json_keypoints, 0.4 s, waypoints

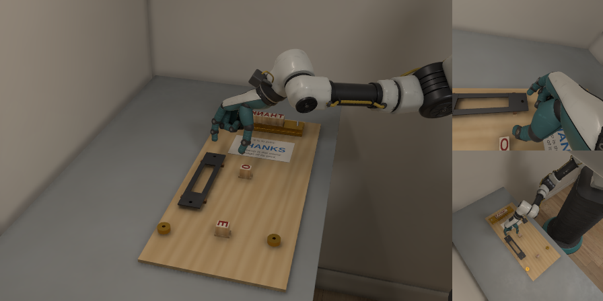R 516 -490 70, 30 20 -93, 56 -83 0, 43, tips 15 7 124, 15 86 125, 6 43 74, -10 40 66, -21 39 60. Base. Camera 785 439 654, -23 -81 -53, -96 27 1
{"arm": {"points": [480.6, -514.5, 182.1, 498.9, -464.3, 70.2, 533.8, -516.3, 70.1], "thumb": [15.3, 7.3, 124.3], "index": [15.3, 86.4, 125.4], "middle": [6.1, 43.3, 73.9], "ring": [-9.8, 40.1, 66.1], "little": [-21.4, 39.0, 59.8]}, "base": [0.0, 0.0, 0.000]}

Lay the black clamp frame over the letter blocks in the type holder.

{"arm": {"points": [564.3, -473.7, 165.2, 557.6, -425.0, 51.3, 610.9, -458.5, 51.2], "thumb": [15.2, 7.0, 124.0], "middle": [6.6, 43.3, 74.1], "ring": [-9.9, 40.2, 65.9], "little": [-21.2, 39.0, 59.8]}}
